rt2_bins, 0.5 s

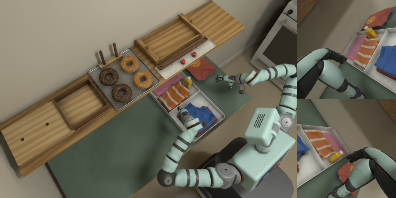R 491 -168 248, 10 3 -99, 95 28 10, 81, tips 12 -11 103, 18 89 104, 3 90 105. L 488 175 248, 11 -3 -99, -92 37 -11, 81, tips 12 9 104, 18 -87 105, 3 -90 105. Base. Camera 218 636 1473, 35 -27 -89, -62 -78 -1

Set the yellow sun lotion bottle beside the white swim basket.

0 121 125 130 128 127 132 0 128 128 128 128 128 128 128 128 128 123 130 130 128 128 128 0 128 128 128 128 128 128 128 128 128 128 128 128
